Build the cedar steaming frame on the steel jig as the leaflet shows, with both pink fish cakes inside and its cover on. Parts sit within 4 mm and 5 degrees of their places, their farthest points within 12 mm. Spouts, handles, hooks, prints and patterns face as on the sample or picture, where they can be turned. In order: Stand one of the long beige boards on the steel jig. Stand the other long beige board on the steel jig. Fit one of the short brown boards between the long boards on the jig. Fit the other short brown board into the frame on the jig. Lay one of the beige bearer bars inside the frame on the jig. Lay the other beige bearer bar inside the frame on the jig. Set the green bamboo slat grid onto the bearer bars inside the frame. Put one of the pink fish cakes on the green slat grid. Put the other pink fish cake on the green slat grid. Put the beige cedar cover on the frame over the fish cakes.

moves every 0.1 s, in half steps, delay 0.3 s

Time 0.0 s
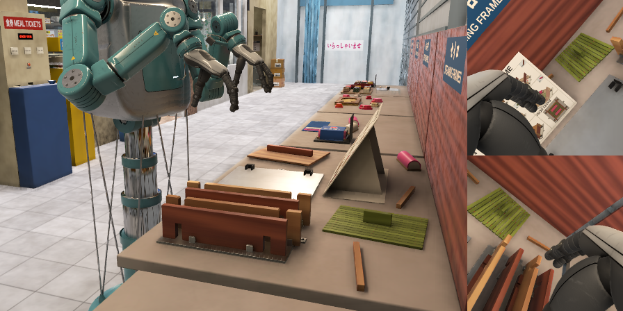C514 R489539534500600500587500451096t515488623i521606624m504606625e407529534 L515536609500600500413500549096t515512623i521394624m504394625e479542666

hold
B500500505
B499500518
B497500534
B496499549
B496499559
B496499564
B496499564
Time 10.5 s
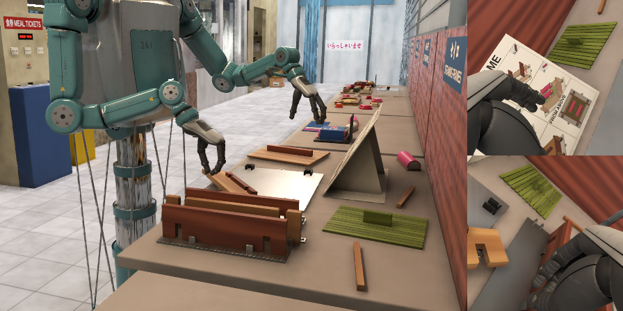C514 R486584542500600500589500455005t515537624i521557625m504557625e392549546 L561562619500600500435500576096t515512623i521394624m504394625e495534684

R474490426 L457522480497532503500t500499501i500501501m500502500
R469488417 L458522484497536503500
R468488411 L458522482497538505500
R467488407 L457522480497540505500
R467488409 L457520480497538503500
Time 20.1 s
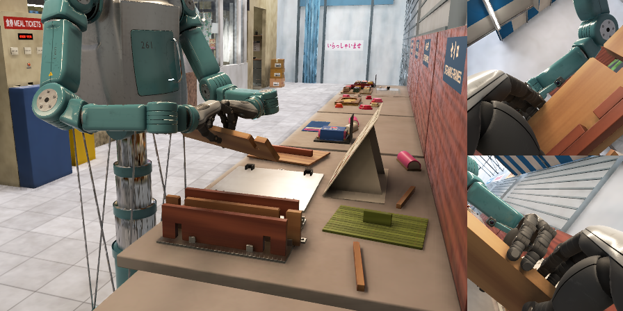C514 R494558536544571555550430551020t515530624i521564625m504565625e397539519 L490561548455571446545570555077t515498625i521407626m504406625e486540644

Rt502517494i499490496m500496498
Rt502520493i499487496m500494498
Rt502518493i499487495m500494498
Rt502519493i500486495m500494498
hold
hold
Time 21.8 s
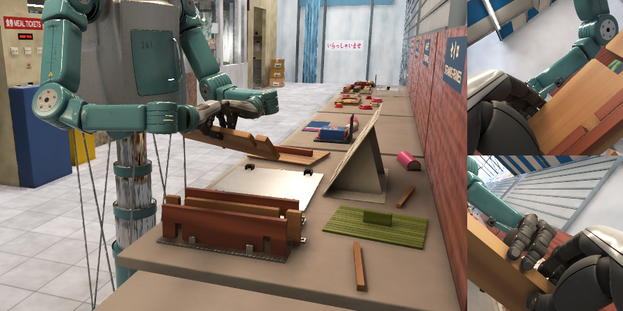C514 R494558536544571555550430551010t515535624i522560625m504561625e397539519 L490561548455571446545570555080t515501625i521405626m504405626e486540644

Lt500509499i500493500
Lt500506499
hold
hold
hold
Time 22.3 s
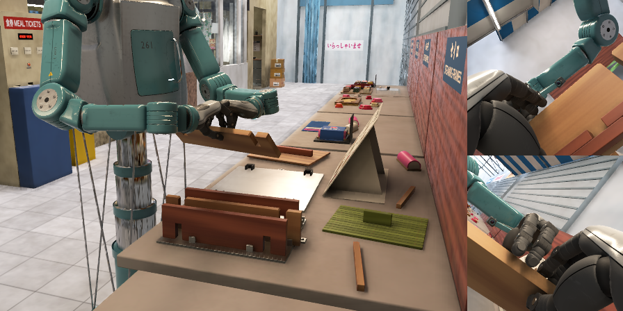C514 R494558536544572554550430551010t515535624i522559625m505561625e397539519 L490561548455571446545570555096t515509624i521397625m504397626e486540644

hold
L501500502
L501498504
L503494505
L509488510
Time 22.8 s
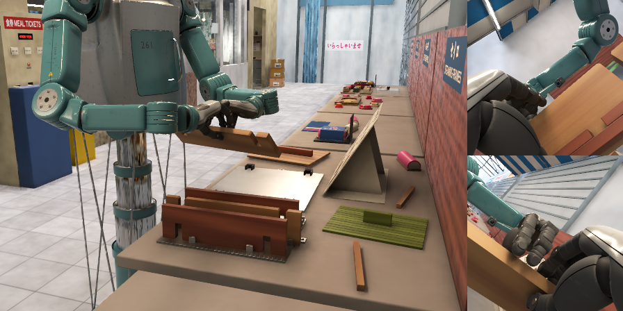C514 R494558536544572554550430551010t515535624i522559625m505561625e397539519 L490561548455571446545570555096t515510624i521398625m504396626e486540644

L515478517
L522460527e532492535
L531440537e553482552
L531434539e548480547
Rt504519493 L525438533e531484531
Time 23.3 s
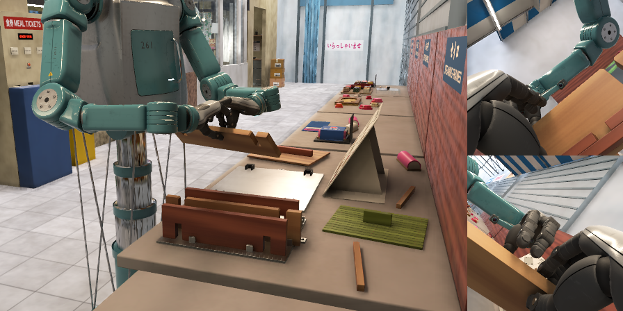C514 R494558536544572554550430551010t515535624i522559625m505561625e397539519 L492557551455571446545570555096t515510624i521398625m504396626e490539648

L521446525e522486521
L521448523
L521440525
L525426531
L519436524
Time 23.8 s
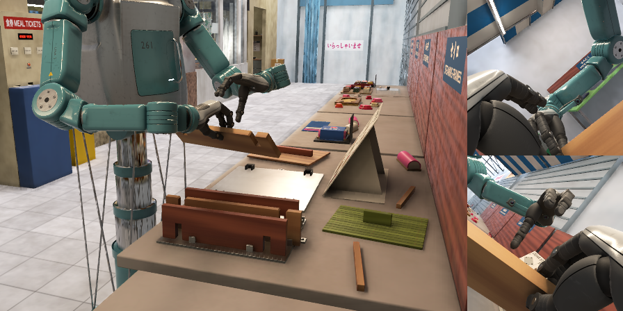C514 R494558536544572554550430551010t516535624i522559625m505561625e397539519 L499541560455571446545570555096t515510624i521398625m504396626e499535657

L509468512
hold
L500500500
hold
Re496492486
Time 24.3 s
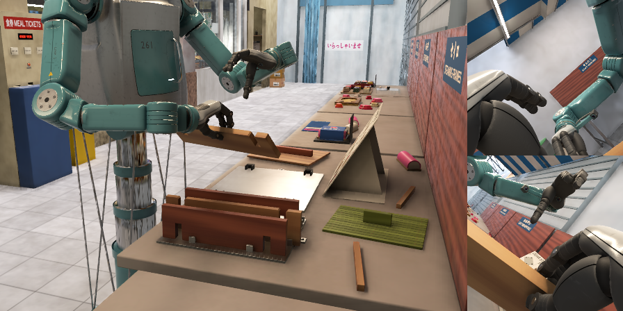C514 R494558536544572554550430551010t516535624i522559625m505561625e397539519 L504527565455571446545570555096t515510624i521398625m504396626e503532660

Re489478468
Re488468456
Re489466453
Re494466456
Re497464459
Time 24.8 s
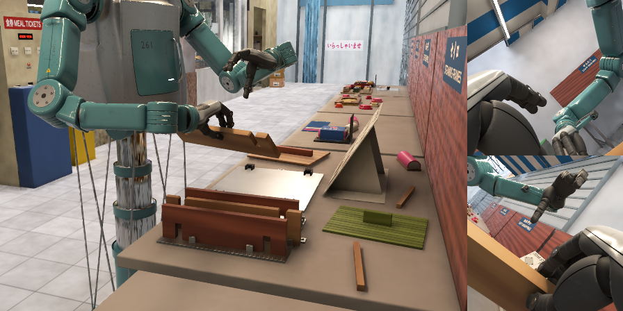C514 R494558536544572554550430551010t516535624i522559625m505561625e395535513 L504527565455571446545570555096t515510624i521398625m504396626e503531659

R501500502e497468466 L503502503
R501500510497504503500e492480479 L510508514502498499500
R501498520492508508500e487490491 L518518530506496498500
R503496532485514514500e486482485 L531526552513494494500
R505496542482518519500t504519493m500492496 L540534566521492492500
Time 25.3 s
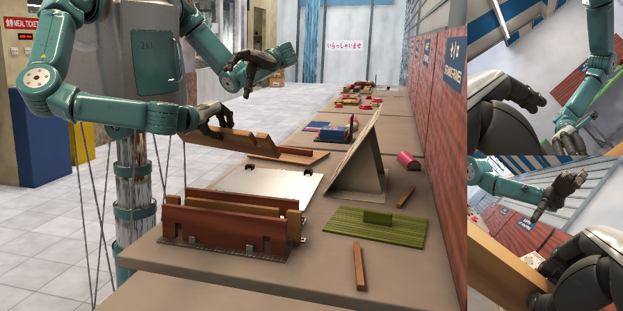C514 R494558536544572554551431551010t516535624i522559625m505561625e394528505 L504528566455571446545570555096t515510624i521398625m504396626e503532660

R506496546481518522500 L544538571524488489500
R506496546483518521500 L544540571526488489500
R505494542486518518500e532450465 L540536566524488489500
R502494539488516518500e532468481 L536530559522490490500
R503496541488514518500e528502503 L536532557522490488500
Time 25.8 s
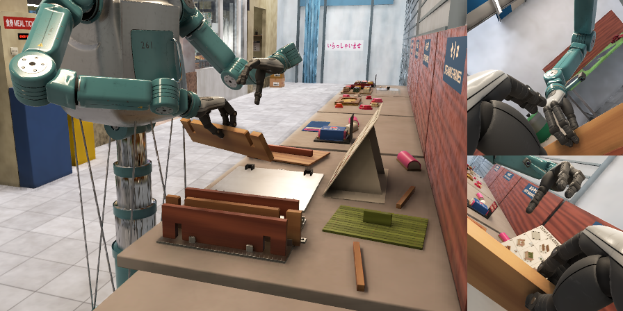C514 R495558546537585536568448552010t516535624i522559625m505560624e393521499 L514537582464582455544557569096t515510624i521398625m504396626e505530672

R506498546487518520500e531534525 L540536564524490487500
R509498549486524525500 L544542573527488486500
R512496551486526525500 L548542578527488484500
R512498553488526524500 L547542576526488483500
R511498555490526523500 L547544574528488482500
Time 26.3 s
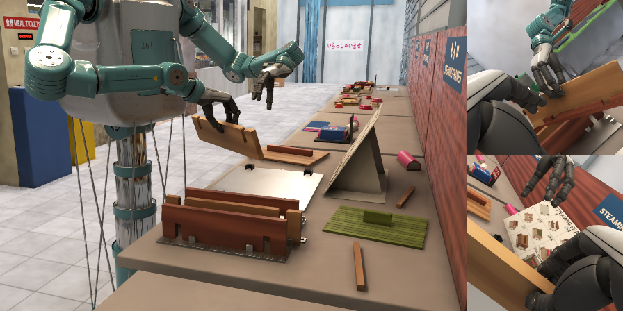C514 R495558557526595520583468546010t516535624i522559625m505560624e401517497 L525546599478593471542536583096t515510624i521398625m504396626e506525685

R510498560492528523500 L546542572526490483500
R509504566493530520500 L543540569523492484500
R509514572495532514500 L537534560517494487500
R508530577498534507500 L526524543511496493500
R506546577501536502500 L517514524
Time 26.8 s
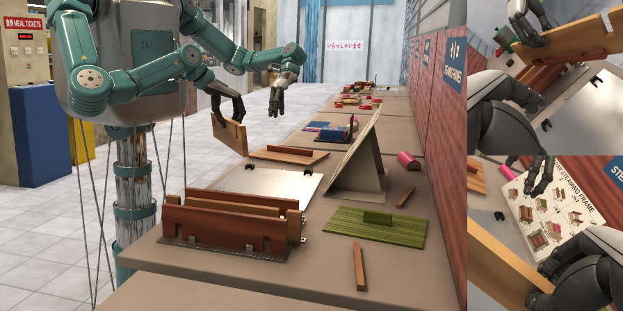C514 R498558573506600505597493522010t517535624i522559625m505560624e422530515 L540559622496600495535506593096t515510624i521398625m504396626e505518698

R506560577500536500500t501519493i498487495m500494498 L507506511
R506568575500536500500e506530592
R505576573499536498500e504522590
R505578565499534498500e509510578
R503574551500532500500e519498557
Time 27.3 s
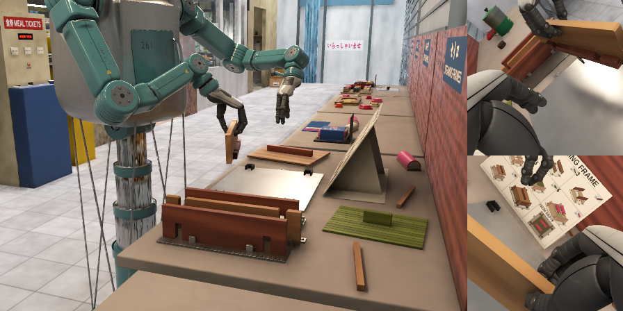C514 R500571594503600503599497489010t516535624i521560625m505560624e427540540 L544563629499600499534501594096t515510624i521398625m504396626e505517700

R504564532502528499500e524492537
R502546514502520499500e516492521
R501526502500512500500e508496508
R500510500e503498503
Re499500498
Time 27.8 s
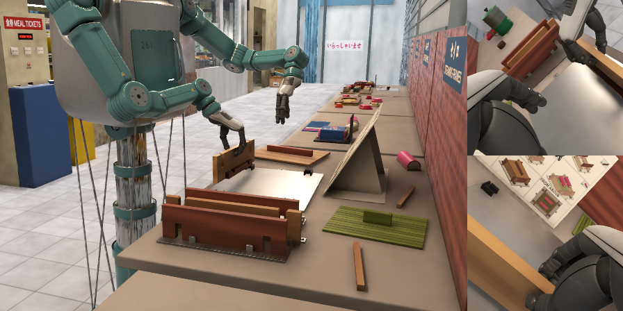C514 R501588605504600502593497464010t516535624i521560625m505560624e431541554 L544563629499600500534501594096t515510624i521398625m504396626e505517700

hold
hold
R499498498504496499500
R499498498506494500500e506494478
R502500499507492502500
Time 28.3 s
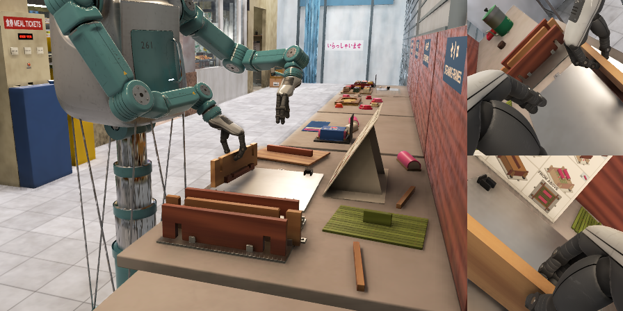C514 R501591605504600502592497461010t516535624i521560625m505560624e432540555 L544563629499600499534501594096t515510624i521398625m504396626e505517700

R502498499507492502500e512490476
hold
R500498500502498499500
hold
hold
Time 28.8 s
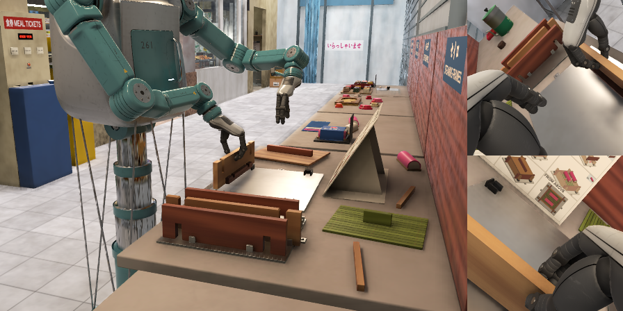C514 R501591605503600507594500466010t516535624i521560625m505560624e434539551 L544563629499600499534501594096t515510624i521398625m504396626e505517700

R500500500501498502500
hold
R500500500502498499500t500519493m500494497
R500498500502496499500
hold
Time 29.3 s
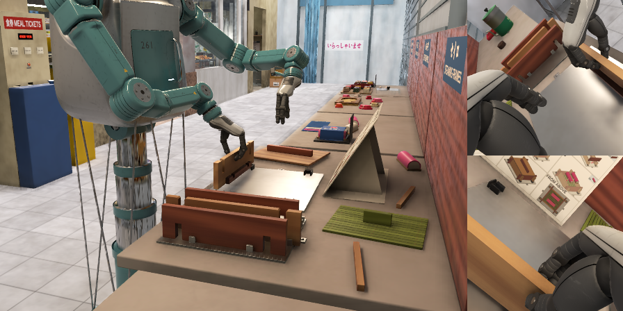C514 R501591605502600507594500467010t516535624i521560625m505560624e434538550 L544563629499600499534501594096t515510624i521398625m504396626e505517700

hold
hold
R500502500
R500506500501502498500
R500508500501504498500
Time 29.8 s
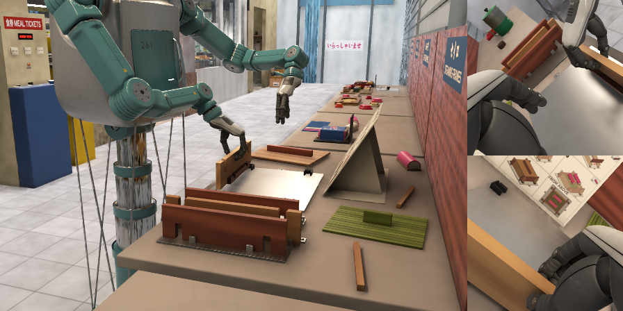C514 R501591605502600508595500469010t515535624i521560625m504560624e434538549 L544563629499600499534501594096t515510624i521398625m504396626e505517700

R499510498
R501508498
R503508497
R504506499
R503502503
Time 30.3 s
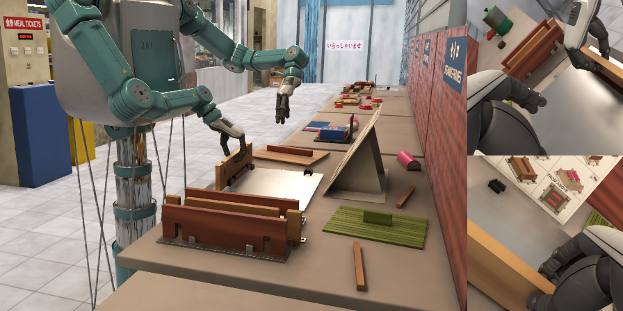C514 R501593605503600508594500467010t515535624i521560625m504560624e433539549 L544563629499600499534501594096t515510624i521398625m504396626e505517700

R501500504
R495500505
R492502502
R493502498
R498504494
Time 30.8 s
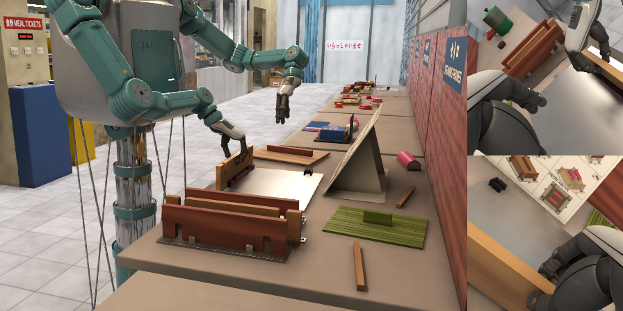C514 R502594606503600508594500467010t515535624i521560625m504560624e433539550 L544563629499600499534501594096t515510624i521398625m504396626e505517700

R501506498
R502510499
R502510501
R502510501
hold
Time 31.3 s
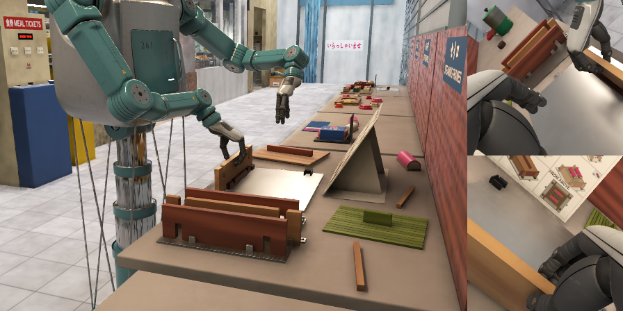C514 R501596605503600508594500467010t515535624i521560625m504560624e432539550 L544563629499600499534501594096t515510624i521398625m504396626e505517700

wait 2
Rt501511497i500493498m500496499
R500498500t500501500i500499500m500499500
Rt500499500i500501500m500501500
R500496500t500499500i500501500m500502500
R500482500t500499500i500502500m500502500
